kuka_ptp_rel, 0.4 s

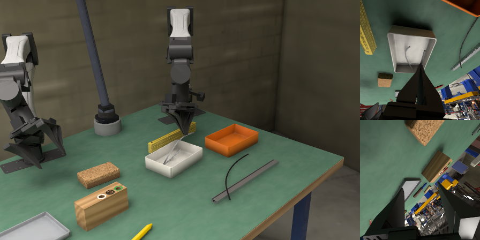R joints -22 -39 143 35 68 21, 297 -312 115, 71 11 -70, 37 78 50, 75. L joints 36 8 101 50 85 -40, 363 94 101, 24 -29 -93, 95 25 16, 2. Camera 1314 -604 649, -75 53 -40, 59 81 -2

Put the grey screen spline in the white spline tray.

L: PTP_REL {A1 -0.33, A2 4.98, A3 5.33, A4 -9.63, A5 -0.55, A6 -0.96}
L: GRIP(0.0)
